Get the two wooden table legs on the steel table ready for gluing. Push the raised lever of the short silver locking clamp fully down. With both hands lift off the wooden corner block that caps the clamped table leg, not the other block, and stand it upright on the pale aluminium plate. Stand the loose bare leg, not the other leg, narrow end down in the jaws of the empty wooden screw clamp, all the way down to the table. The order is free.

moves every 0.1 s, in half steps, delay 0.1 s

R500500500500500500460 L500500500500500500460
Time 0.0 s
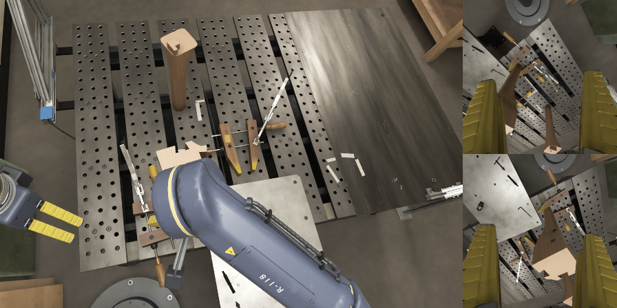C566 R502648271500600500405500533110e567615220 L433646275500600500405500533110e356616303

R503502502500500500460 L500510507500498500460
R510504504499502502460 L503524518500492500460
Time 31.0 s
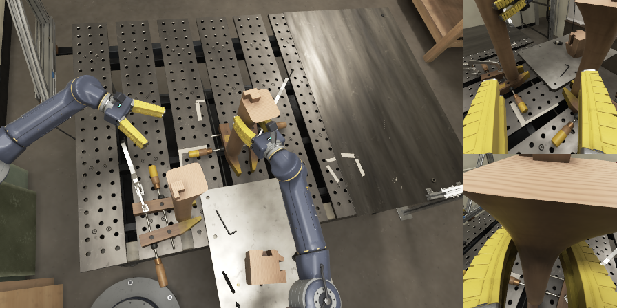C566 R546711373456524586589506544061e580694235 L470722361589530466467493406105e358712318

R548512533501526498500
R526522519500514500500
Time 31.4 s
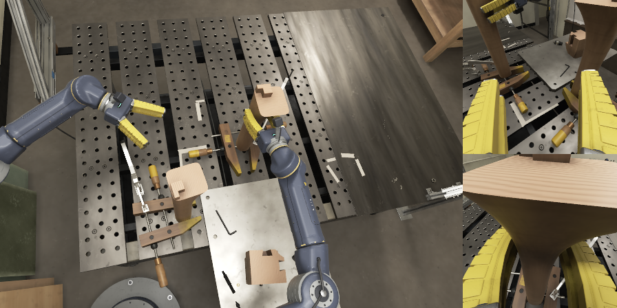C566 R554714379470524592595506529061e578691238 L470722361589530466467493406105e358712318

hold
hold
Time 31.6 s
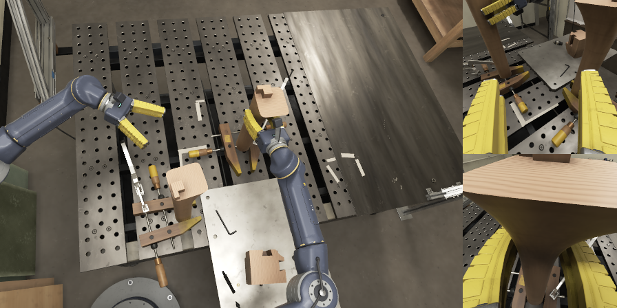C566 R555715379470524592595506529061e578692239 L470722361589530466467493406105e358712318

R500502500499500497500
R497506501
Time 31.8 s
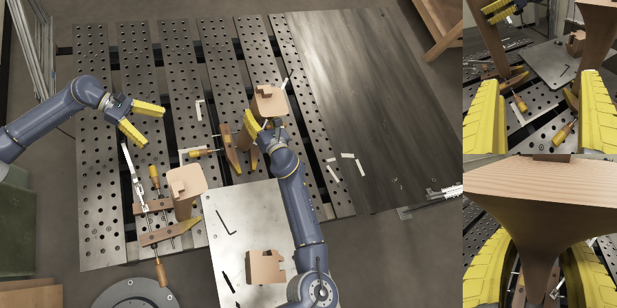C566 R555715379470524592596506529061e578692239 L470722361589530466467493406105e358712318

R497510501498500499500
R498512499
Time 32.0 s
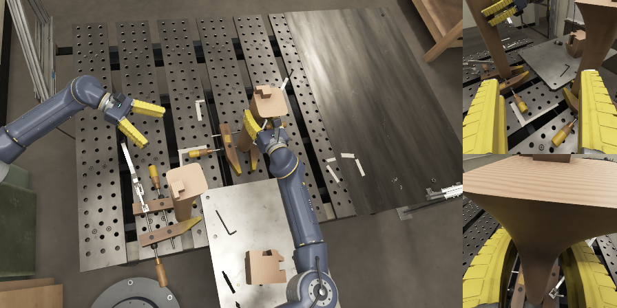C566 R554716379471525592596505529061e578692239 L470722361589530466467493406105e358712318

R500510496
R501508491
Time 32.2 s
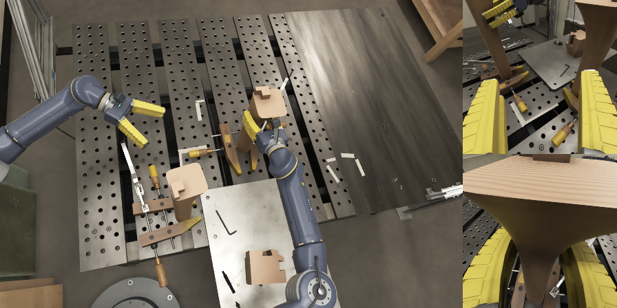C566 R554718379471525592596505529061e577692239 L470722361589530466467493406105e358712318

R504504479
R504502467
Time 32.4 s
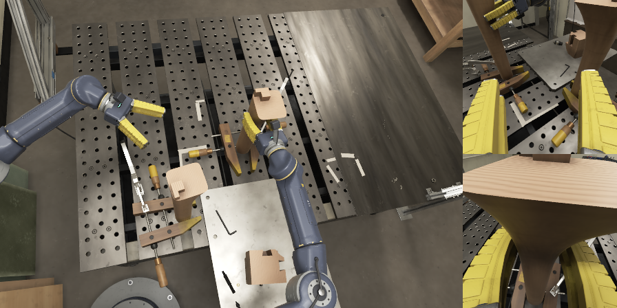C566 R554719379471525592596505529061e578693239 L470722361589530466467493406105e358712318

R506498461
R504500464
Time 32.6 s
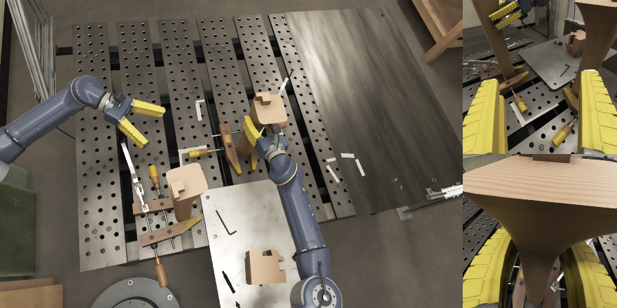C566 R555719374471525592596505529061e580692236 L470722361589530466467493406105e358712318

R502508478
R501520491
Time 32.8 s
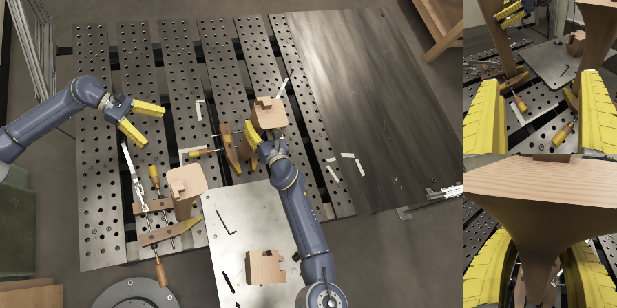C566 R555720372471525592596505529061e583691232 L470722361589530466467493406105e358712318

R500526500
R499526502
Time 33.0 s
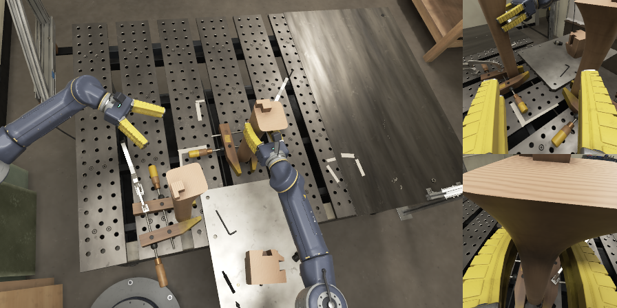C566 R556723371471525592596505529061e583693231 L470722361589530466467493406105e358712318

R500522500
R500516500
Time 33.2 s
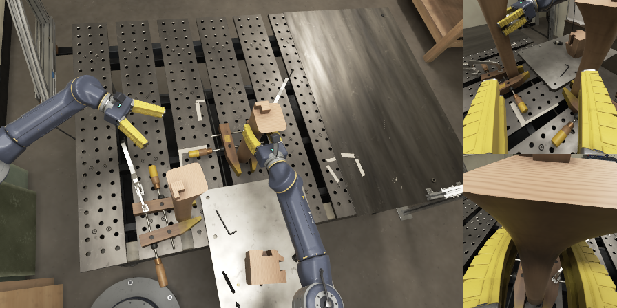C566 R556725371471525592596505529061e582696231 L470722361589530466467493406105e358712318

R500506500
hold
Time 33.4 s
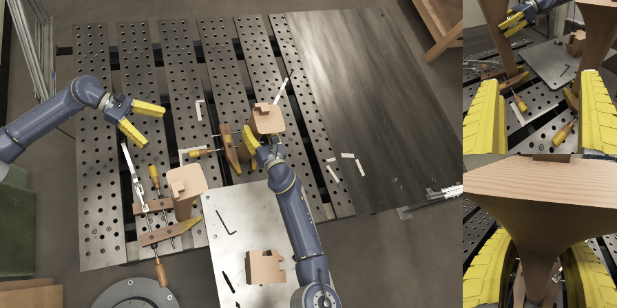C566 R556728371471525592596505529061e582698232 L470722361589530466467493406105e358712318

hold
R501496498
R501500498500500500536
hold
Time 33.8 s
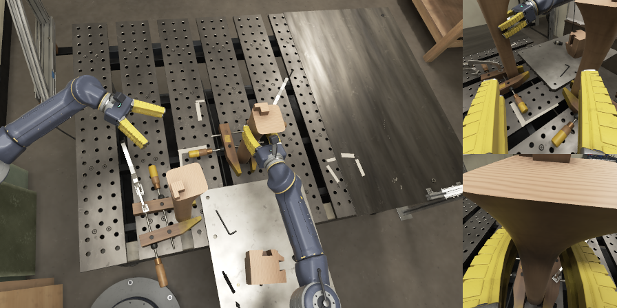C566 R555728371471525592596505529061e582699232 L470722361589530466467493406105e358712318

hold
hold
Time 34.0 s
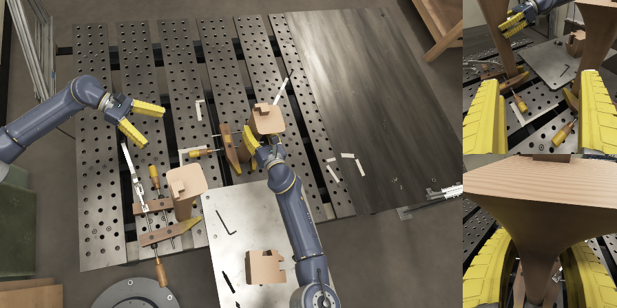C566 R556728371471525592596505529061e582699232 L470722361589530466467493406105e358712318

hold
hold
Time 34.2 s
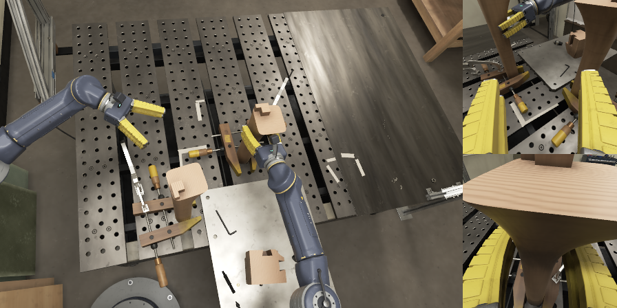C566 R556727371471525592596505529077e582699232 L470722361589530466467493406105e358712318

hold
hold
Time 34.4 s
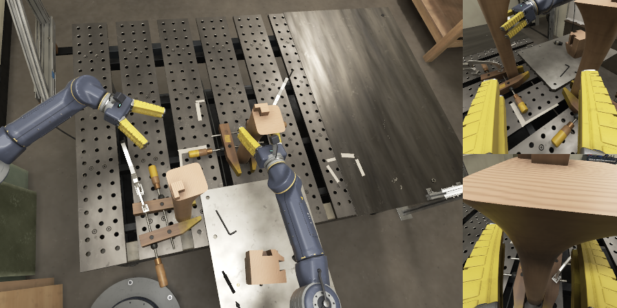C566 R556727371471525592596505529098e582699232 L470722361589530466467493406105e358712318

R499502497500500500505
R504500483
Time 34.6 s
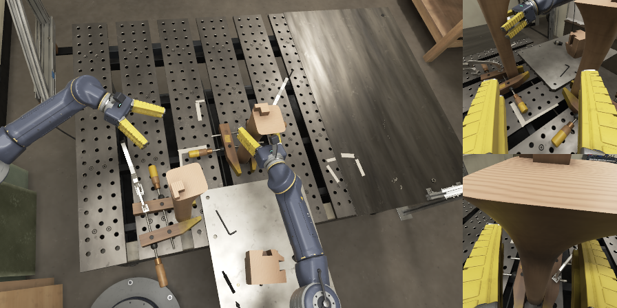C566 R556728371471525592596505529099e582699232 L470722361589530466467493406105e358712318

R511500464
R519498444
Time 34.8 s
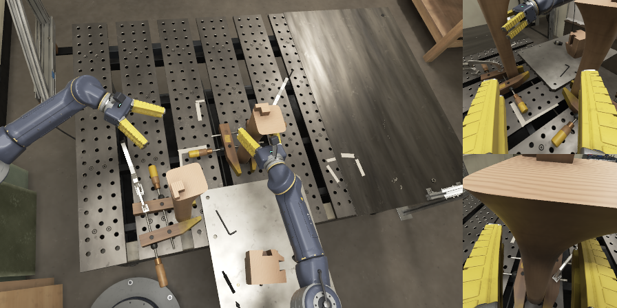C566 R556728370471525592596505529099e583698230 L470722361589530466467493406105e358712318

R523496427
R526492415
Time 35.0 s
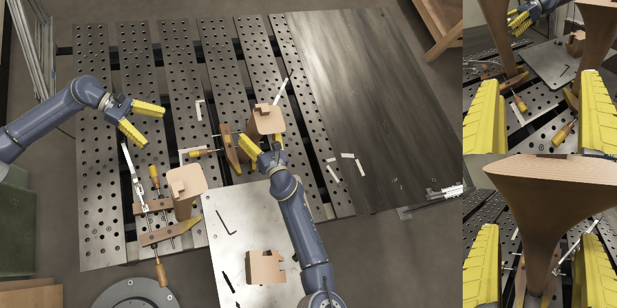C566 R558728364471525592596505529104e586697225 L470722361589530466467493406105e358712318

R527492410
R523492427
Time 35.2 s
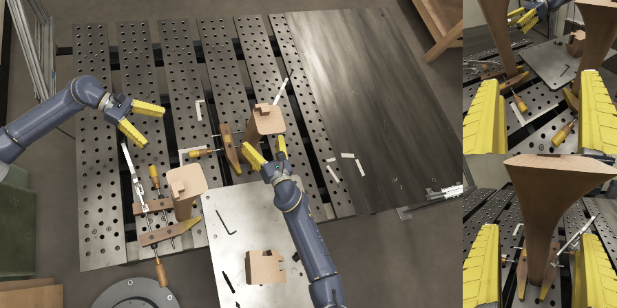C566 R561727355471525592596505528104e591694217 L470722361589530466467493406105e358712318

R515492450
R505498477
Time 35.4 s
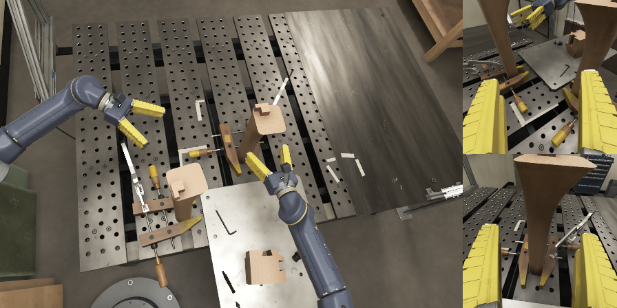C566 R563726347471525593596505528104e595692209 L470722361589530466467493406105e358712319

R500500493
hold
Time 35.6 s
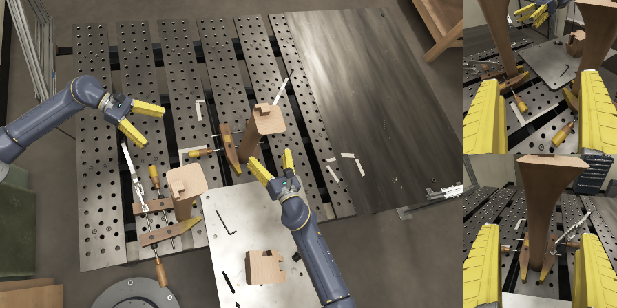C566 R564726344471525592596505529104e596691206 L470722361589530466467493406105e358712318

hold
hold
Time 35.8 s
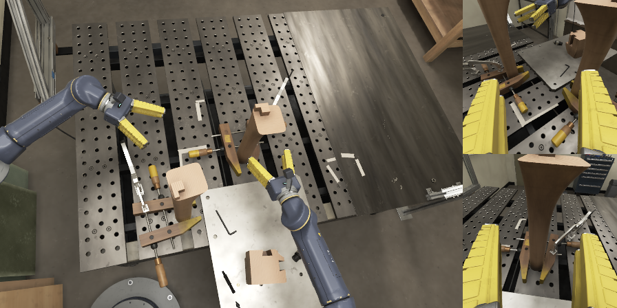C566 R564726344471525592596505529104e596692206 L470722361589530466467493406105e358712318

hold
hold
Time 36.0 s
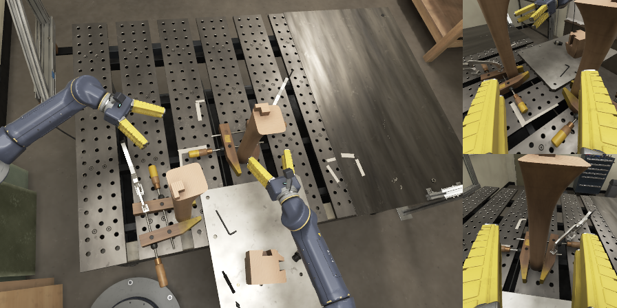C566 R564726344471525592596505529104e596692206 L470722361589530466467493406105e358712318

hold
hold
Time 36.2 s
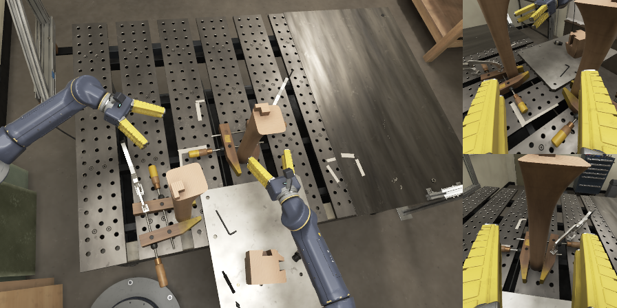C566 R564726344471525592596505529104e596692206 L470722361589530466467493406105e358712318

hold
hold
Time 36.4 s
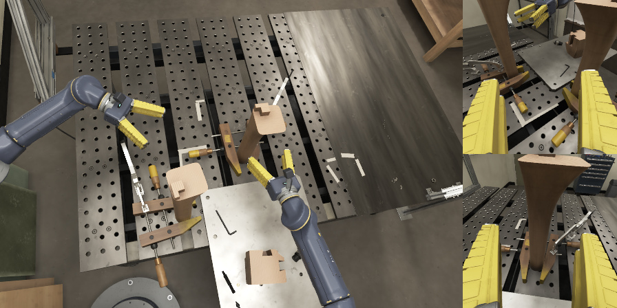C566 R564726344471525592596505529104e596692206 L470722361589530466467493406105e358712318

done
